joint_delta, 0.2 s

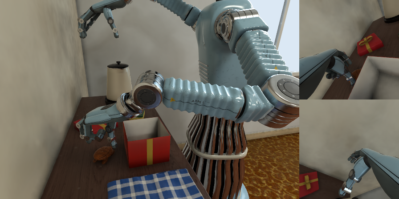R joints 126 38 -86 101 -108 81 -87, 558 88 1107, 0 0 -100, 100 0 0, 108, tips 16 23 126, 25 155 127, 7 155 127, -11 156 122, -28 156 103. L joints 1 58 9 104 72 -52 -17, 504 374 809, 0 0 -100, -93 36 0, 67, tips 16 -47 128, 26 -131 127, 7 -131 127, -9 -63 72, -20 -61 63. Torso joints 331. Camera 360 820 1112, 0 -93 -36, -100 0 0

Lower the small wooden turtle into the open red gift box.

L501493493491498507490500t500500500i500500500m500500500r500500499l500500500
